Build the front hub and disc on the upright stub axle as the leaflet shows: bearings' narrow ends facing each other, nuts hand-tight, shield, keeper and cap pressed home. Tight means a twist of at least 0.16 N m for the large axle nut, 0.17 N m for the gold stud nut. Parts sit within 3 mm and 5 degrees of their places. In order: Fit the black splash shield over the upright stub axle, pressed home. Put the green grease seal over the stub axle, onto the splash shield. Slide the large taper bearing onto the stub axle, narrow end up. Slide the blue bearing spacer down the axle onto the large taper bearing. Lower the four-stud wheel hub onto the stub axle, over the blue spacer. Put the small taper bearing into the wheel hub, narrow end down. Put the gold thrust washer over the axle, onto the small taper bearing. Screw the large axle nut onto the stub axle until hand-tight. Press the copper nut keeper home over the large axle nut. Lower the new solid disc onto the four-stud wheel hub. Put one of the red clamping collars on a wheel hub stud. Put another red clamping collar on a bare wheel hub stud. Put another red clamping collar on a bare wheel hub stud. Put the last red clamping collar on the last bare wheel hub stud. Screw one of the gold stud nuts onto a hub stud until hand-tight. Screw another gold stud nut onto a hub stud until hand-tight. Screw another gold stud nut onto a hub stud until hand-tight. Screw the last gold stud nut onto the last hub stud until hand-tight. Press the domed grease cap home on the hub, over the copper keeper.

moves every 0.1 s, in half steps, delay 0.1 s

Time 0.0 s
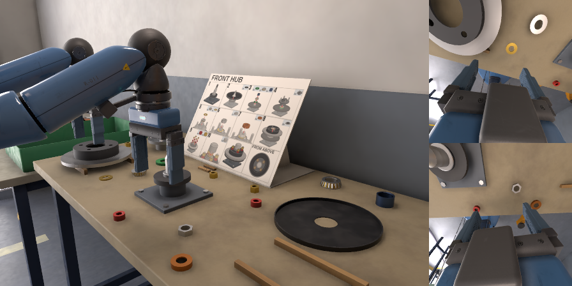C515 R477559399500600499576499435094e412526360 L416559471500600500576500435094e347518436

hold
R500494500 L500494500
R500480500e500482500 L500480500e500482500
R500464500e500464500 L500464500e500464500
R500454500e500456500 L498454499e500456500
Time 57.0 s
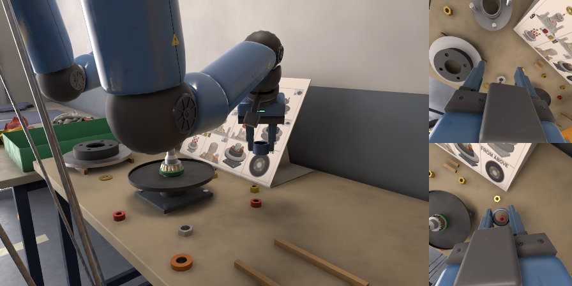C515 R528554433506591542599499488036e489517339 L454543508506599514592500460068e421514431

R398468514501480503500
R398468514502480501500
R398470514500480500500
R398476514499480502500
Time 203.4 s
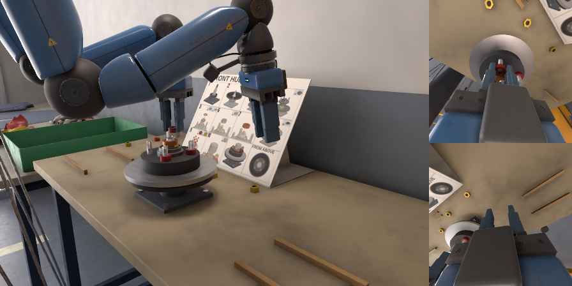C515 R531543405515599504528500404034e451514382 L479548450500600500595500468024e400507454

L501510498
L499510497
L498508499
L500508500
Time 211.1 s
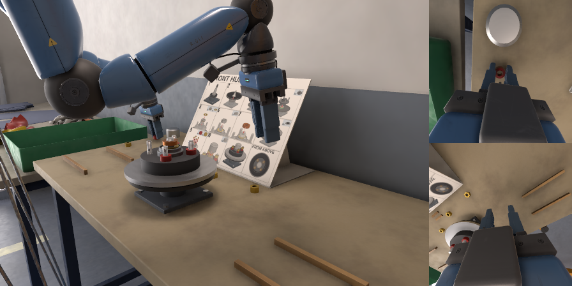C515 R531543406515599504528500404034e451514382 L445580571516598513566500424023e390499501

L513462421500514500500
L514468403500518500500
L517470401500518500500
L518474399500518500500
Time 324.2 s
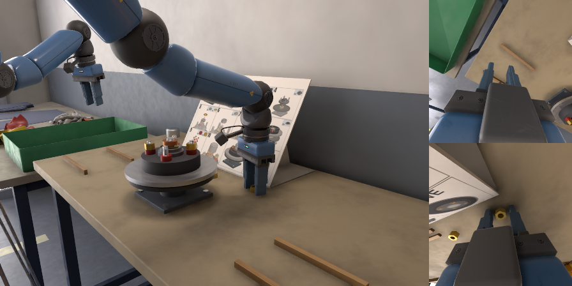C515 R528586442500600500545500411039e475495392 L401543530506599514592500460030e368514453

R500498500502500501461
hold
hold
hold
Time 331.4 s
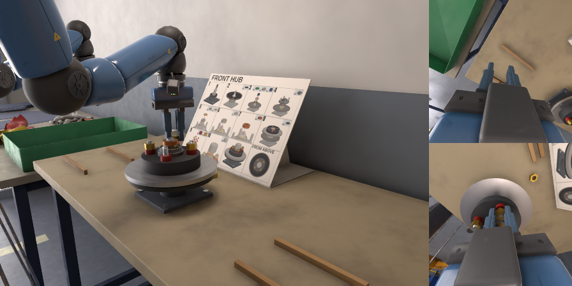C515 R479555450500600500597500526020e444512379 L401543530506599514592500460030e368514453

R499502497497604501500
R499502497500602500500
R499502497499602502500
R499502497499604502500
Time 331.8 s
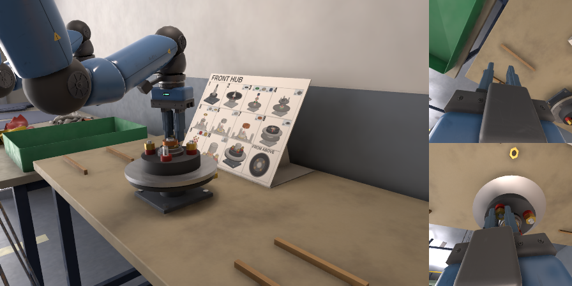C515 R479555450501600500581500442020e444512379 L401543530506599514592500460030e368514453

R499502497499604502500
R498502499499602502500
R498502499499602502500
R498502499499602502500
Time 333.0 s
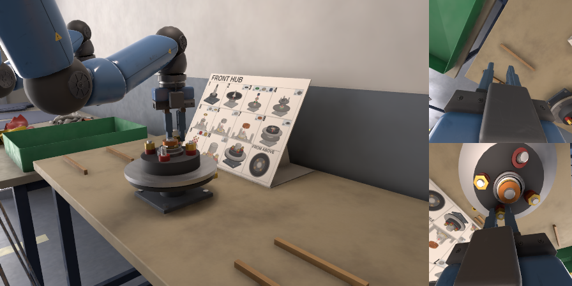C515 R479555449501600499401501484020e444512379 L401543530506599514592500460030e368514453

R496502500502560501500
hold
R497500501
hold
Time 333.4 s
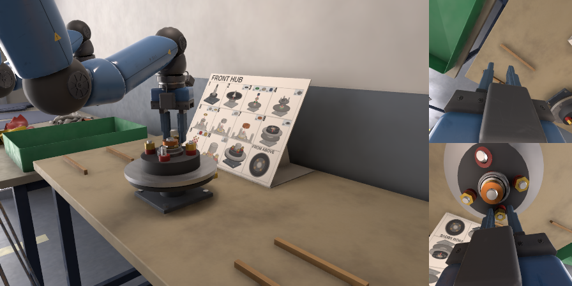C515 R479555449501600499402501520030e444512379 L401543530506599514592500460030e368515453

hold
hold
hold
hold
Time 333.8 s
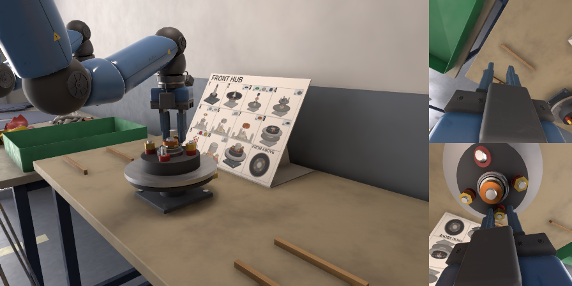C515 R479555449500600500402500520030e444512379 L401543530506599514592500460030e368514453

R500496500
R502494501500494500500
R502494501500456500500
R502498501500416500500
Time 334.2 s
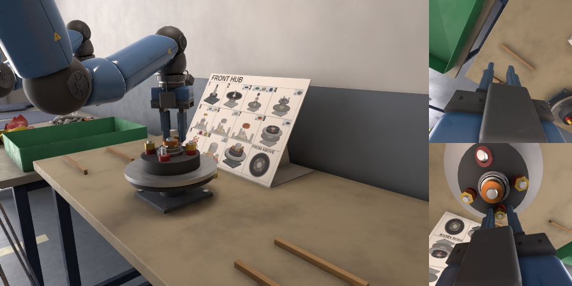C515 R479554449500600500401500514030e445512379 L401543530506599514592500460030e368514453

R501500498500398500500
R501500498500394500500
R500500500500394500500
R500500500500396500500
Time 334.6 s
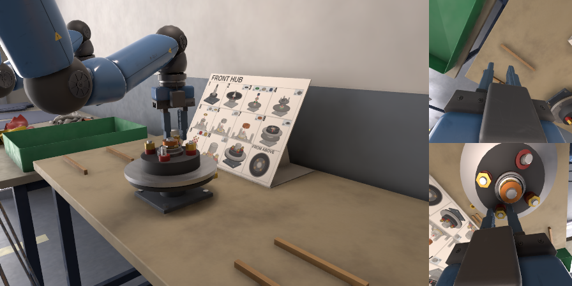C515 R479554449501600499419500441030e445512379 L401543530506599514592500460030e368514453

R498498499500396500500
R498498499500394500500
R500500500500394500500
R500500500502394501500
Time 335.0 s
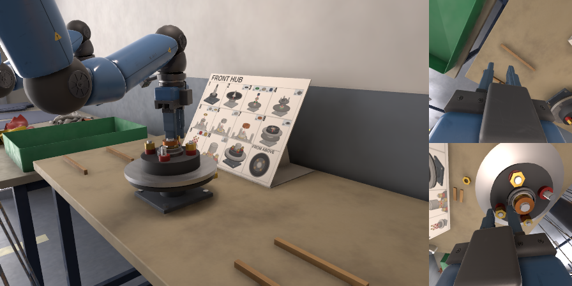C515 R479554449501600499487500401030e444512379 L401543530506599514592500460030e368514453

R500500500501396503500
R500500500500396500500
R500500500500394500500
R500500500500394500500
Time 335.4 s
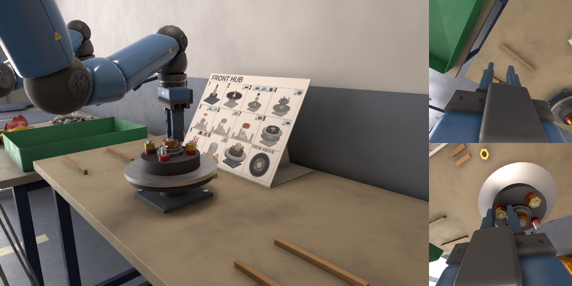C515 R479554449500600500562500422030e445512379 L401543530506599514592500460030e368514453

R500498500500394500500
R500498500500394500500
R500500500500396500500
R499500497500396500500
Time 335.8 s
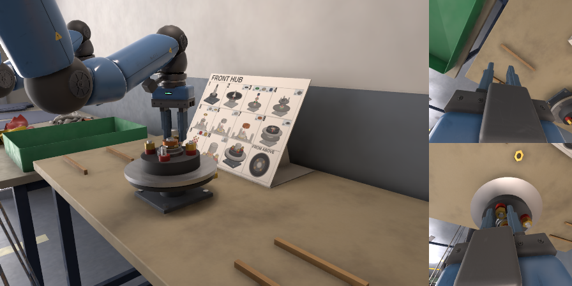C515 R479554450500600499600500491030e445512380 L401543530506599514592500460030e368514453

R499500497502394501500
R500500500502394501500
R500500500500396500500
R500498500500394500500
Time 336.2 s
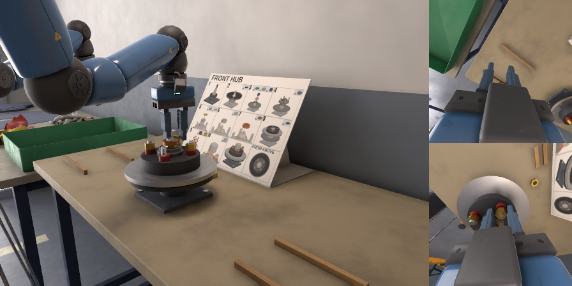C515 R479554449500600500576501565030e445512380 L401543530506599514592500460030e368514453

R500498500500394500500
R500500500502396501500
R498500499502396501500
R501500498501402498500
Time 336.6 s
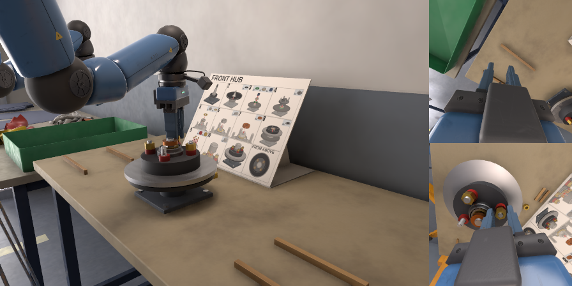C515 R479554449499600499506501600030e445512380 L401543530506599514592500460030e368514453

R500500500501438498500
hold
hold
R500498500500500500470
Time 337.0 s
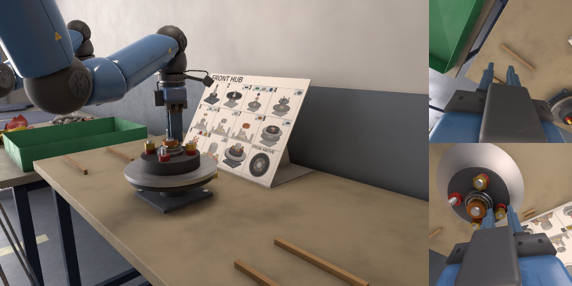C515 R479554449500600499469501595030e445512379 L401543530506599514592500460030e368514453

hold
hold
hold
hold
R500500500
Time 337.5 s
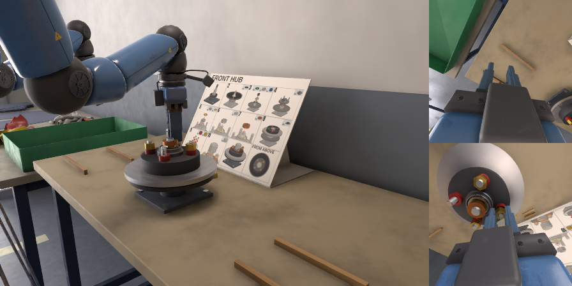C515 R479554449500600499469501595020e445512379 L401543530506599514592500460030e368514453

hold
hold
R500500500500546500500
R500500500500590500500
R500500500500604500500
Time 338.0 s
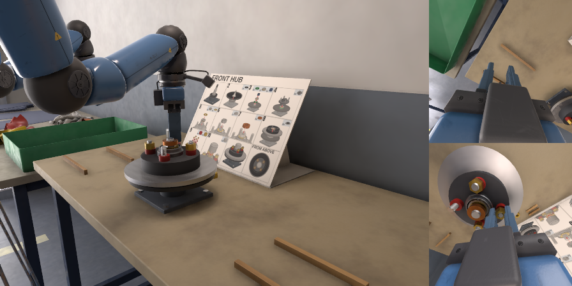C515 R479554449500600500502500600020e445512379 L401543530506599514592500460030e368514453

R500500500500604500500
R500500500500606500500
R500500500499606502500
R500500500499606502500
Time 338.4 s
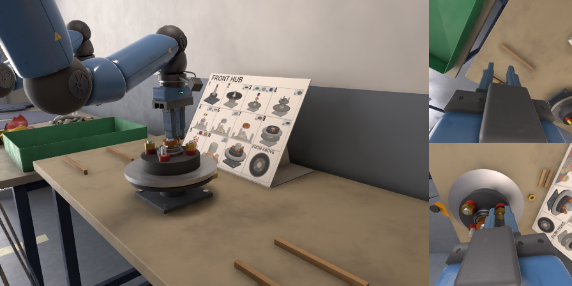C515 R479554449500600500573500568020e445512379 L401543530506599514592500460030e368514453

R498500499498604499500
R498500499497604501500
R498500499499606502500
R498500499499606502500
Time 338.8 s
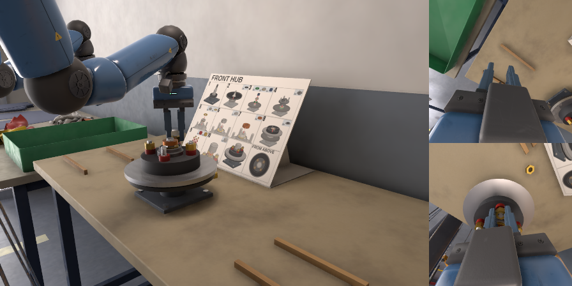C515 R479554449501600500600499494020e444512379 L401543530506599514592500460030e368514453

R498500499499606502500
R498500499499604502500
R498498499499604502500
R498498499499606502500
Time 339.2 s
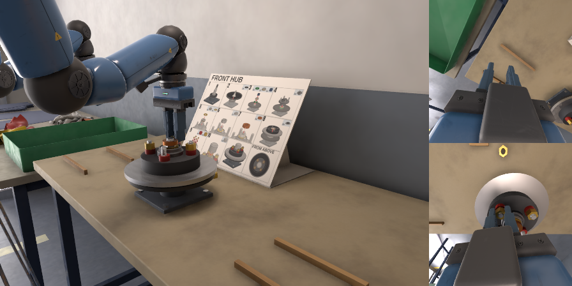C515 R479554449501600500565499424020e445512379 L401543530506599514592500460030e368514453

R498498499499606502500
R498498499500606500500
R498498499500606500500
R498498499499606502500
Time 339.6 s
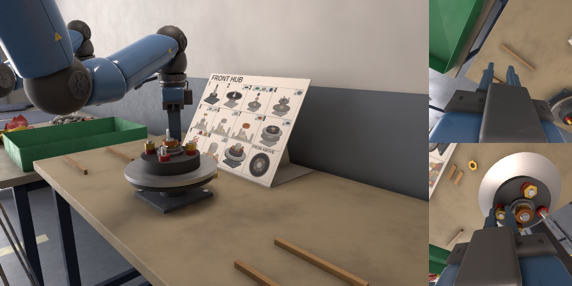C515 R479554449501600500500500400020e444512379 L401543530506599514592500460030e368514453

R497498501499606502500
R497498501500606500500
R497498501500604500500
R497498501499604502500
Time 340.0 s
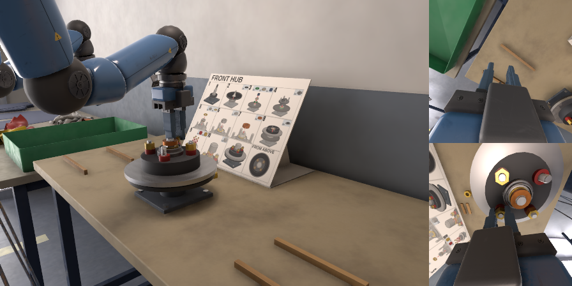C515 R479555449501600500421500438020e444512379 L401543530506599514592500460030e368514453

R497498501499606502500
R497498501500606500500
R497498501500598500510
R499498502499560502500
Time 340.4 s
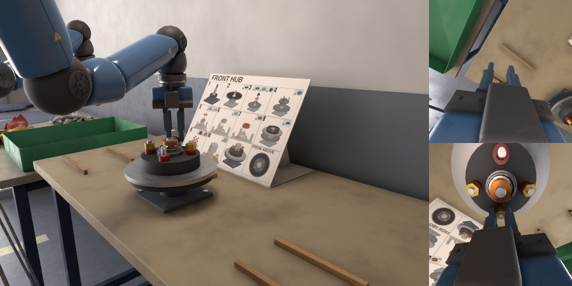C515 R479555449501600499401501512020e444512379 L401543530506599514592500460030e368514453

R499498502499522502500
R499498502500504500500
hold
hold
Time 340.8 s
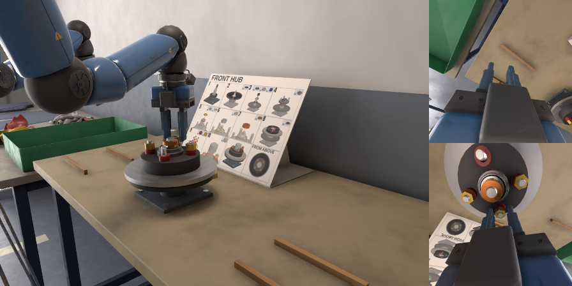C515 R479554450500600499402500522030e445512380 L401543530506599514592500460030e368514453

hold
hold
hold
R499498497
hold
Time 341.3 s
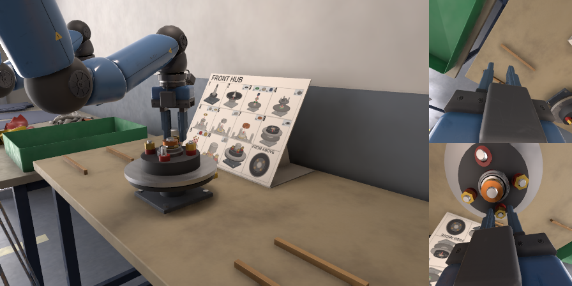C515 R479554449500600499402500521030e445512379 L401543530506599514592500460030e368514453

R501500498
hold
hold
R500500500500456500500
R500500500500410500500
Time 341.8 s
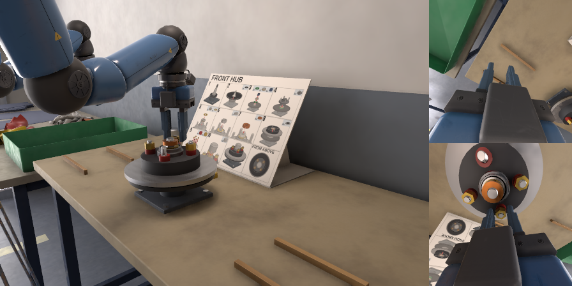C515 R479554449500600499400500508030e445512379 L401543530506599514592500460030e368514453

R500498500500394500500
R498498499500396500500
R498500499502396501500
R500500500502394501500
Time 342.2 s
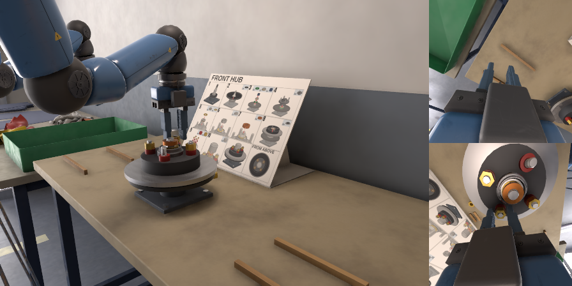C515 R479554449501600499419500442030e445512379 L401543530506599514592500460030e368514453

R500498500500394500500
R500498500500396500500
R500500500500396500500
R500500500500394500500
